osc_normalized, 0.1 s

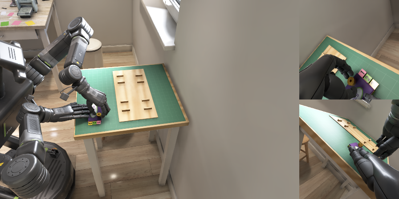R 357 101 759, 10 24 -97, 72 65 23, 30, tips 55 104 75, 27 143 97, 4 153 102, -18 145 97, -40 123 85. L 491 124 812, 0 -1 -100, -100 3 0, 26, tips 15 -27 124, 23 -68 125, 6 -68 125, -10 -41 66, -22 -39 59. Base. Camera 796 -489 1563, -8 71 -70, 98 17 6

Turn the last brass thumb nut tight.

[0.002, -0.002, -0.001, 0.000, 0.000, 0.000, 0.69, 0.000, 0.000, 0.000, 0.000, 0.000, 0.000, 0.008, -0.002, 0.006, 0.000, 0.000, 0.000, 0.000, 0.000, 0.000, 0.002, -0.004, 0.000, -0.002, -0.001, 0.308, 0.45, 0.000, 0.000, 0.000, 0.000, 0.000, 0.000, 0.000, 0.000, 0.000, 0.000, 0.000, 0.000, 0.000, 0.000, 0.000, 0.000, 0.000, 0.000]
